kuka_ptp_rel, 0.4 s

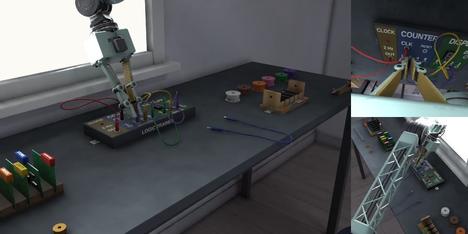R joints 53 73 53 18 78 -150, 663 -666 71, 1 48 -88, -100 0 -1, 9. Torso joints 224. Camera 1311 154 466, -66 -65 -37, -70 71 -1

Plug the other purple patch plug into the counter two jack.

PTP_REL {A1 0.00, A2 0.16, A3 -0.09, A4 0.00, A5 -0.06, A6 -0.02}
GRIP(0.0)
